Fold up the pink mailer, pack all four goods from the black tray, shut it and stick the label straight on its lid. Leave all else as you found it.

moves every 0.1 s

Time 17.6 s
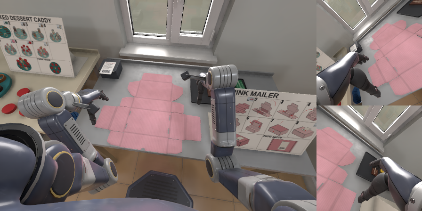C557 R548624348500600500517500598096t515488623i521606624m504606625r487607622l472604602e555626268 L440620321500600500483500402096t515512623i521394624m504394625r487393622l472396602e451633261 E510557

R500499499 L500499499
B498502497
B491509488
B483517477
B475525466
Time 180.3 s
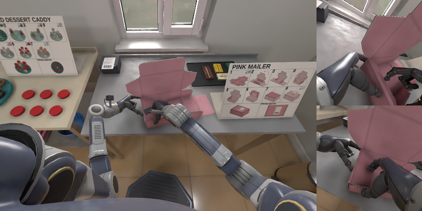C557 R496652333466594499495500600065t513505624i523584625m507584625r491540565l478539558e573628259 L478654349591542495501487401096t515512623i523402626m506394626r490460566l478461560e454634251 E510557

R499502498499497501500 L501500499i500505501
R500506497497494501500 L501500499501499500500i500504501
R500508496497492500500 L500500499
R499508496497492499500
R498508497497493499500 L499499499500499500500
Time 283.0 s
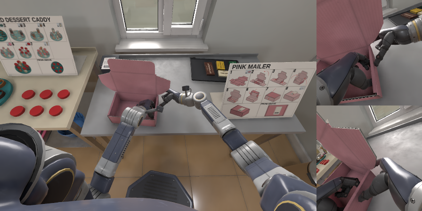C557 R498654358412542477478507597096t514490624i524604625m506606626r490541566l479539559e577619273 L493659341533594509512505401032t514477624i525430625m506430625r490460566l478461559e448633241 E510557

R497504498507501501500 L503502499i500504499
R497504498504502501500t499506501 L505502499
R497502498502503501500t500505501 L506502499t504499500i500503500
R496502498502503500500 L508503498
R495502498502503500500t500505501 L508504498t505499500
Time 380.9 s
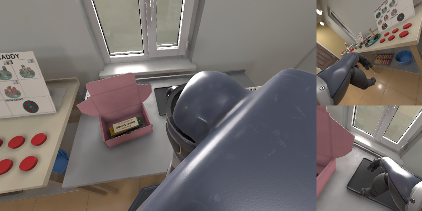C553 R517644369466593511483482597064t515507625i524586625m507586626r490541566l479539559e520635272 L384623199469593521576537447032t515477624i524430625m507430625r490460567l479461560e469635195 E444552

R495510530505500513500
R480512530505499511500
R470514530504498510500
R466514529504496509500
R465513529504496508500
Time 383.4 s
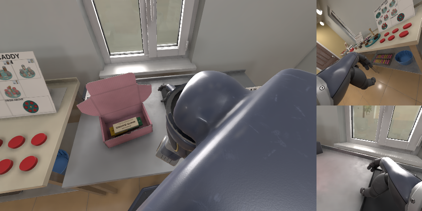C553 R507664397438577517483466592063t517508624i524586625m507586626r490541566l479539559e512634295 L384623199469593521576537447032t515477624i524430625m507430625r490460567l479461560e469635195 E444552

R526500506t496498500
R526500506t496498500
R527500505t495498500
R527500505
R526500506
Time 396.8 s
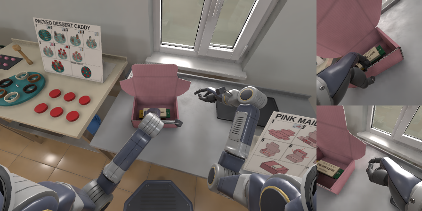C555 R553636350453588498496500600000t533578595i529610622m505540564r490537558l478538554e557632263 L498655332500600502501502400023t515472624i524434625m506434626r490460566l478461559e449634250 E500554

Lt500496500i500505500m500506500
Lt500496500
Lt500496500i500505500m500505500
Lt500496500i500505500m500506500
Li500505500m500506500
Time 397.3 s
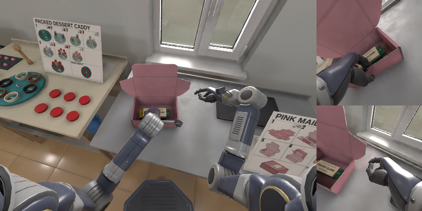C555 R553636350453588498496500600000t533578595i529610622m505540564r490537558l478538554e557632263 L498655332500600502501502400009t515466624i524442626m506442626r490460566l478461559e449634250 E500554

Lt500496500i500505500m500503500
Lt500496500i500501500m500500499
Lt500496500i500499500
Lt500496500
Lt500496500
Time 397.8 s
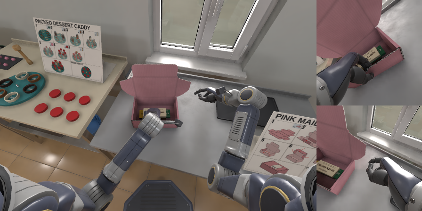C555 R553636350453588498496500600000t533578595i529610622m505540564r490537558l478538554e557632263 L498655332500600502501502400003t515460624i524442626m506442625r490460566l478461559e449634250 E500554

Lt500496500
Lt500494497i499505498m500504498
Lt502480491i497512496m499511495r500500497l501499498
Lt504469482i496518492m499517491
L499502500t505467481i496518492m498517491r500500497l501499497
L499506499t505467481i497518492r500500497
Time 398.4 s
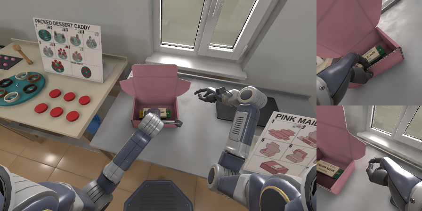C555 R553636350453588498496500600000t533578595i529610622m505540564r490537558l478538554e557632263 L498656332500600502501502400000t515457623i521445625m509445624r490460563l479460557e449634250 E500554

L499510499l501500498
L499514499r500500497l500500498
L499514498498500500500i498517492l500500498
L499514498r500499497l500500498
hold
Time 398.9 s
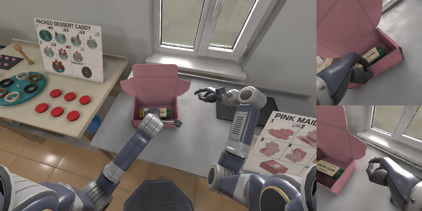C554 R553636351453588498496500600000t533578595i529610622m505540564r490537558l478538554e557632264 L498656333501600504501504400000t515457623i521446625m509446624r490460559l479460554e449635250 E500554

Lr500499498l500499498
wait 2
Lr500499499l500499499
R499501501
hold
R499500501 Lr499499499
hold
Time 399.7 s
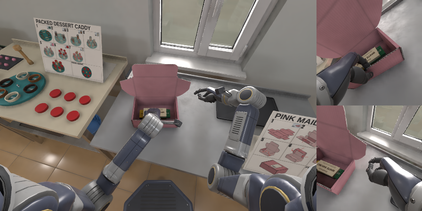C554 R553636351453588498496500600000t533578595i529610622m505540564r490537558l478538554e557632264 L498656333501600504501504400000t515457623i520446625m509446624r490457556l478458551e449635250 E500554

hold
R500502520499499507500
R499503537499498514500
R496503533499498517500
R493503520499497518500
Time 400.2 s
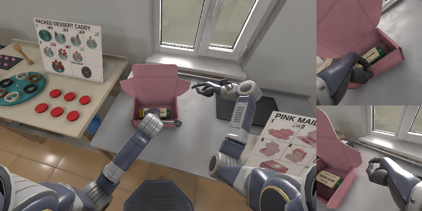C555 R551637362436576494492501600000t533578595i529610622m505540564r490537558l478538554e559629273 L498656333501600504501504400000t515457623i520446625m509446624r489457556l478458551e449635250 E500554

R491502509499497519500
R490502502499497518500
R489503500499497518500
R488503500498496518500
R487503499497495518500
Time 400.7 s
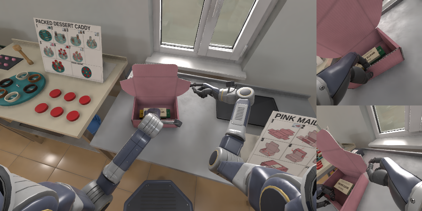C555 R544638363414549487485500599000t533578595i529610622m505540564r490537558l478538554e559627277 L498656333501600504501504400000t515457623i520446625m509446624r489457556l478458551e449635250 E500554

R487503495498496517500
R488502482499502510500
R488502469499507503500
R483500465500510500500
R477500468500512500500i500500499
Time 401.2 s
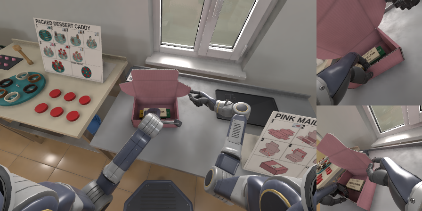C555 R536638351408538496495500600000t533578595i528614620m505540564r490537558l478538554e554633262 L498656333501600504501504400000t515457623i520446625m509446624r489457556l478458551e448635250 E500554

R470500475500513500500i501499500
R463500482500512500500i501495502
R460500492500512501500i501492503
R458500501500512501500
R461501511500512500500i502490504
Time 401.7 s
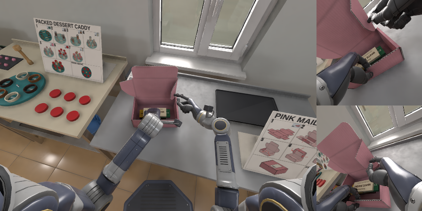C554 R518638347409537520521501598000t533578595i528612620m505540564r490537558l478538554e553635235 L498656333501600504501504400000t515457623i520446625m509446624r489457556l478458551e448635251 E500554

R465501519500511499500i502493503
R472500527500511499500i501495502
R479500531501509500500
R487500526501505500500
R496500515
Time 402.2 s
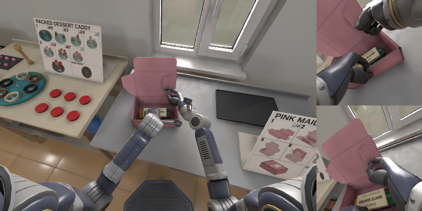C555 R507638360414537534537500593000t533578595i529603624m505540564r490537558l478538554e554635242 L498656333501600504501504400000t515457623i520446625m509446624r489457556l478458551e449635250 E500554

R506501494499496500500
R515501476499491500500
R523501471500489499500i500504499
R526500471500488499500i500505499
R526499472500488498500i500506498
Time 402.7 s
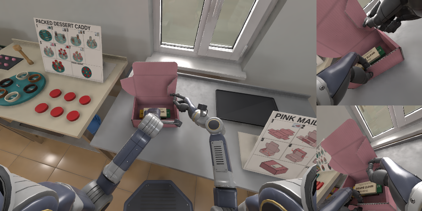C555 R517638346410538519521500598000t533578595i529607623m505540564r490537558l478538554e553635235 L498656333501600504501504400000t515457623i520446625m509446624r489457556l478458551e449635250 E500554

R526499471500489496500i500505498
R526499471499491495500
R524499472499492493500i499500500
R515497481500494489500
R505495490501497486500
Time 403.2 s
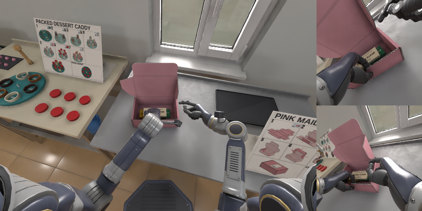C555 R529637333415552507508498600000t533578595i528610621m505540564r490537558l478538554e552634232 L498656333501600504501504400000t515457623i520446625m509446624r489457556l478458551e449635250 E500554

R500494495501498484500
R500494495501498483500
R500494495501499483500
R499494496501499484500
R499494496501499484500
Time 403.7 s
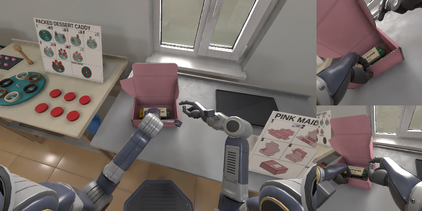C555 R529635331435575507504494600000t533578595i528610621m505540564r490537558l478538554e553634233 L498656333501600504501504400000t515457623i520446625m509446624r489457556l478458551e449635250 E500554

R500494496501499484500
R499494495501498484500
R499495495501499484500
R499495496501499484500
R499495496500499485500
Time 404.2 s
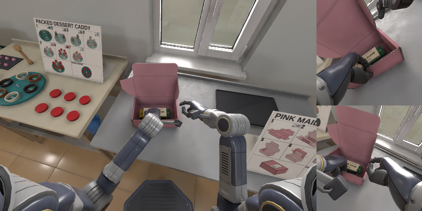C555 R530632328461592508500491600000t533578595i528610621m505540564r490537558l478538554e554635236 L498656333501600504501504400000t515457623i520446625m509446624r489457556l478458551e449635250 E500554

R499497498500499491500
hold
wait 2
Rt499493508m500499504
Rt497475522i498498502m500500523r500501501l500500501
Rt491440531i496497502m500526552r500500502
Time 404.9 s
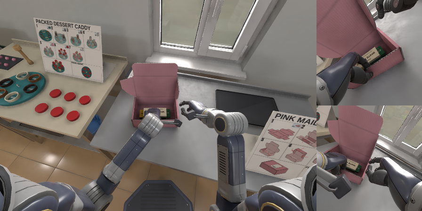C555 R530632327465593508499491600000t532570604i528610622m506538572r490538558l478538554e554635237 L498656333501600504501504400000t515457623i520446625m509446624r489457556l478458551e449635250 E500554

Rt487431522i496494503m500559554r500501505l501501503
Rt487442507i497497501m501557534r500503507
Rt490465497m501536508l501500502
R500500500t495482496m501518500r500501503l500500502
Rt497490497i500501500r500500501
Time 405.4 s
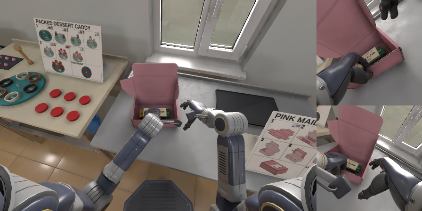C555 R530632327465593508499491600095t516493624i523605624m506600626r490540566l478538558e554635237 L498656333501600504501504400000t515457623i520446625m509446624r489457556l478458551e449635250 E500554

Rt499495499
Rl501501501
hold
hold
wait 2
L498508497
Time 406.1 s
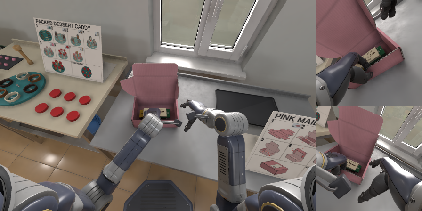C555 R530632327465593508499491600096t515488623i524606624m506606626r490540566l479539560e554635237 L498656333501600504501504400000t515457623i520446625m509445624r489457556l478458551e449635250 E500554

L498503497t504474487i500514494m497512494
L499503498t501491496i500505498m499504498
L499503498t500501500i499500500m500500499
Lt499502500i499498500m500498500
Lt500503500i499497500m500497500
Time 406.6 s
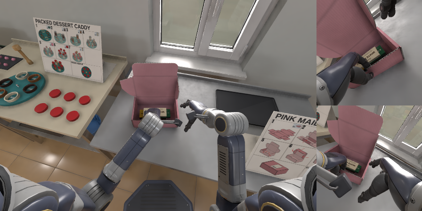C555 R530632327465593508499491600096t515488623i524606624m506606626r490540566l479539560e554635236 L498656332500600502501502400001t515460623i521443625m509443624r489457556l478458551e449634250 E500554

Lt500504500i499496500m501497500
Lt500510501i500491500m500493501r500502504l501502502
Li501494500m499494501r500501504l501503503
Lt500507501r500502507l501502505
Li502499500
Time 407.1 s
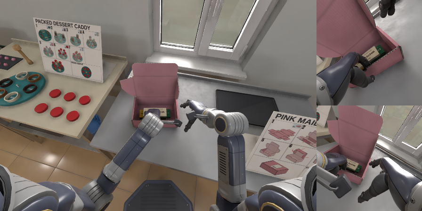C555 R530632327465593508499491600096t515488623i524606624m506606626r490540566l479539560e554635236 L498656332500600502501502400019t515470624i522436625m508436625r490460562l479461555e449635250 E500554

Rt500508501i500493501m500496499 L500497499t500504500i502496500m499497500r500501505l500500503
Rt500516501i500485501m500488499 L500484499t500505500m499496500r500500502
Rt500515501i500486501 L500471499t500504500r500500502l500500502
Rt500512500i500489500m500487500 L500465500
R499500499500500499500t500513500i500488500m500487501 L496466499500500499500i500499500l501500502
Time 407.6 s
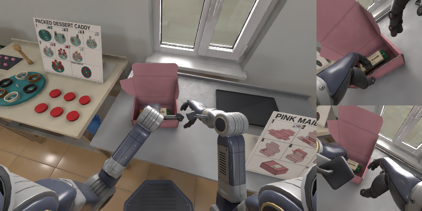C555 R530632327466594508499491600068t515506624i523588626m506591625r490540566l479539560e554635236 L498644332501600502501502400028t515475624i524432625m507432625r490460566l478461559e450634255 E500554

R492501500500500497500t500514500i500489500m500487501 L479473498501500493500
R485502502499500495500t500513500i500489500m500488500 L461482497503501487500
R481502502499501493500t500510500i500488500m500488500 L452486495503501485500
R481502501499501493500t500505500i500493500m500491500 L451486496503501484500
R482502502498500494500t501507499i500495499m500495499r500500499l500500499 L455488499503501484500
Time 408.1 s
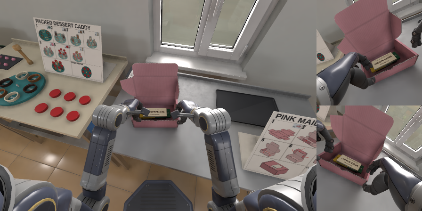C555 R523633328476597506499493600035t515522624i523571626m506572626r490540566l479539559e554635241 L477634331526596507501507400028t515475624i524432625m507432625r490460566l479461560e448635244 E500554

R483503502498500494500t500501500i500497500m500497500l500500501 L459490503502502484500
R483503503499500494500t500505499i500496499m500496499l500499500 L468493506500504484500
R483503502499500493500t501517495i499490498m500490497r500501498l500500498 L477496509499505484500
R483502502498500493500t500503500i500498500m500498500r500500501l500500499 L481498511499506484500
R483502502498500494500t501509498i500496499m500496499r500500499l500501499 L481498512499507484500
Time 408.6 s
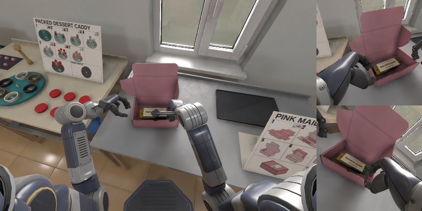C555 R513635330488599503498497600017t516533622i523564624m506566624r490540565l478539558e551635249 L462631335554584503494507400028t515475624i524432625m507432625r490460566l479461560e448635246 E500554

R482503502499500494500t499491503i501505502m500504502r500500501l500500501 L481498513499507484500
R482503502499500494500i501504501 L481499513499506484500
R483503501499501494500r500500501 L481499513499506484500
R485502501499501494500i500501500 L483498512499506485500
R491501501499500496500 L490498507499504491500
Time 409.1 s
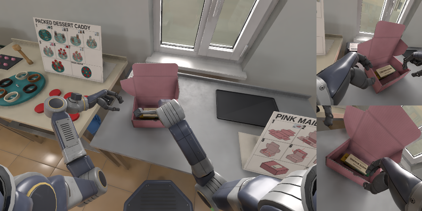C555 R505637331500600501499499600027t515526625i524568625m506568625r490540566l478539559e547633257 L453629342576564494484509402028t515475624i524432625m507432625r490460566l479461560e444633259 E500554

Rt500499500
hold
R501499498
hold
hold
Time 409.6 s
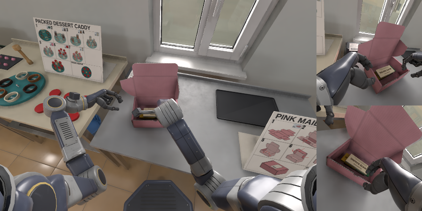C555 R504637331500600500499500600028t515525625i524568625m506568625r490540566l478539559e546633258 L453629342577564493484509402028t515475624i524432625m507432625r490460566l479461560e443632260 E500554

L500500499
R501500498
hold
hold
hold
Lt505498500i501496501m500499500
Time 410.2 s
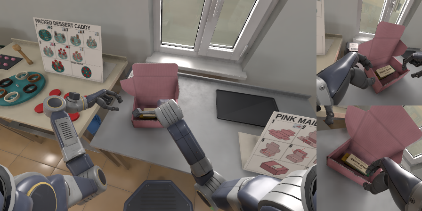C555 R504637330500600500499500600028t515525625i524568625m506568625r490540566l478539559e546633258 L453629342577564493484508402028t515475624i524431625m507432625r490460566l479461560e443632260 E500554

Lt527487498i502476500m500487504r500500505l500500501
Lt547467486i503453492m500458503r499491535l500500514
Lt546449469i502439478m498431487r495449554l492479540
Lt521441457i501454476m498436476r493405530l483437537
Lt493451461i500477483m498460476r494412499l481422511
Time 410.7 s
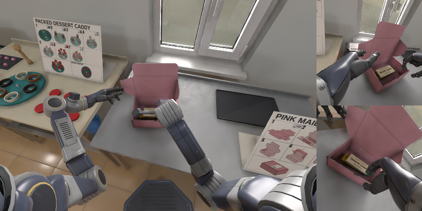C555 R504637330500600500499500600028t515525625i524568625m506568625r490540566l478539559e546633258 L453629342577564493484508402040t571415588i527364605m505357612r484389619l466421605e443632260 E500554

Lt485472478i500492492l488440485
Lt494492493i500499499m499497497l496475484
Lt496503505i501507506m500525517r501507505l499494495
Lt493511514i502518514m500581517r503554517l503522514
Lt484517517i502523516m501605477r507594490l512566510
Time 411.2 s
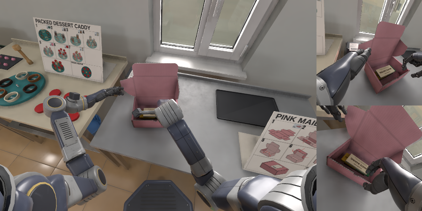C555 R504637330500600500499500600028t515525625i524568625m506568625r490540566l478539559e546633258 L453629342577564493484508402000t553405585i528373611m504407627r484398620l462394598e443632260 E500554

Lt478519515m501577440r507584450l518579477
Lt482513508r506543443l513554453
Lt490505502i500507504l508517460
Lt497502500m500500494l503501485
Lt500502500i500504502m500500498r499499494l501499495
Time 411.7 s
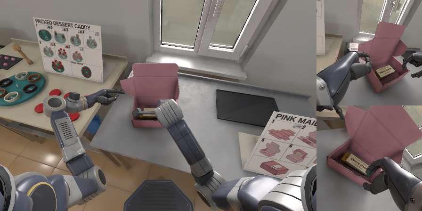C555 R504637330500600500499500600028t515525625i524568625m506568625r490540566l478539559e546633258 L453629342577564493484508402000t533420595i529389621m506460565r491464563l478463557e443632260 E500554

R493504500 Lt500502500
R480511503501500500500 Ll500500498
R476520504t500501500i500499500m500499500 Ll500500499
R482528503501500501500
R491529500501500501500t500504499i500498499
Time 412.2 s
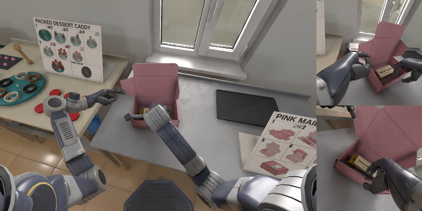C555 R495647332500600501499499600026t515526625i524567625m506568625r490540566l478539559e546633257 L453629342577564493484508402000t533421595i529390622m506460564r490463558l478463554e443632260 E500554

R498521499t501508498i500496499m500497499r500500499l501500499
R501515499t500503500i500499500m500499500r499500500l501500500
R501514500t500505499i500498500m500497499r500500499l501500499
R501511500t500496501i500501501m500500501r500500501l500500501
R501504499
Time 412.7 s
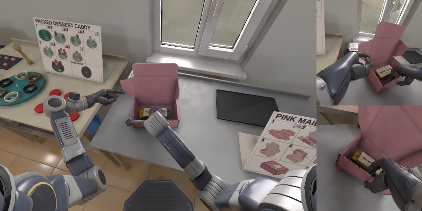C555 R495655332500600501499499600020t515530624i524565625m506565625r490540566l479539559e548634254 L453629342577564493484508402000t533421595i529390622m506460564r490463558l478463554e443632260 E500554

Rt500496501m500501500
hold
Rt500505500i500494500m500494500
Rm500496500
Rt500505500i500493500m500495500
Rt500504500i500493500m500495500
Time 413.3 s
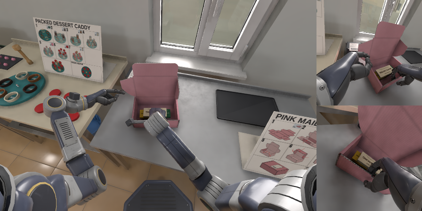C555 R495655332500600502499498600013t515533624i524560626m506561625r490540566l479539560e548634254 L453629342577564493484508402000t533421595i529390622m506460564r490463558l478463554e443632260 E500554

Rt500504500i500493500m500495500
Rt500504500i500493499m500495500
Rt500505500i499498499m500495500
Rt499505500m500495500
Rt500502500i499500500m500498500
